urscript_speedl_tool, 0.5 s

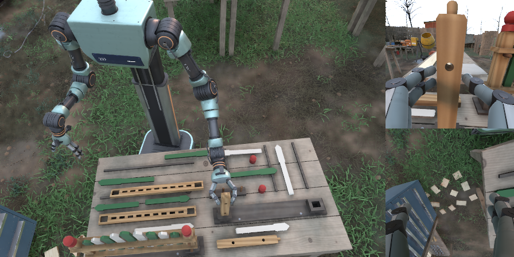R -752 1144 662, -17 97 -17, 97 14 -18, 126, tips 0 -75 146, 12 74 147, -12 74 147. L 55 1121 374, 9 0 -100, -100 1 -9, 43, tips 0 29 145, 12 -31 147, -12 -31 147. Base. Camera 1323, -6 82 56, 100 8 0

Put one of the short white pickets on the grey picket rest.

speedl(in_tool([0.000, 0.000, 0.000, 0.00, 0.00, 0.00]), a=5) # right
rq_move(0) # right
set_thumb([0.000, 0.000, 0.000]) # right
set_index([0.000, 0.000, 0.000]) # right
set_middle([0.000, 0.000, 0.000]) # right
speedl(in_tool([0.003, 0.001, -0.021, 0.00, 0.00, 0.00]), a=5) # left
rq_move(157) # left
set_thumb([0.000, 0.003, 0.002]) # left
set_index([0.000, 0.000, 0.000]) # left
set_middle([0.000, 0.000, 0.000]) # left
set_base([0.000, 0.000, 0.000])
